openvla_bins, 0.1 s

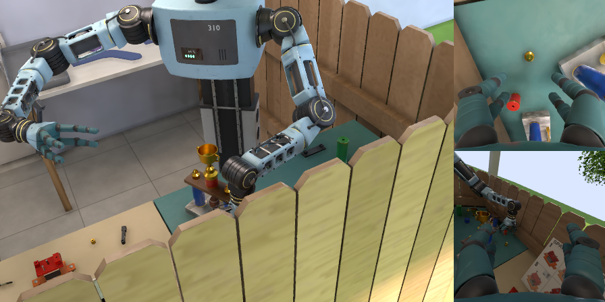R -371 -16 1106, 93 23 -29, -35 30 -89, 112, tips 19 -66 131, 19 66 131, -19 66 131, -19 -66 131. L 50 223 1218, 8 77 64, -32 -58 75, 66, tips 19 41 130, 19 -41 131, -19 -42 131, -19 41 131. Base. Camera 1035, -8 -78 -62

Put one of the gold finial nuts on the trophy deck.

128 128 128 128 128 128 255 128 128 128 128 128 128 128 128 128 128 128 128 128 133 131 128 128 128 151 128 128 128 128 128 128 128 128 128 128 128 128 128 128 128
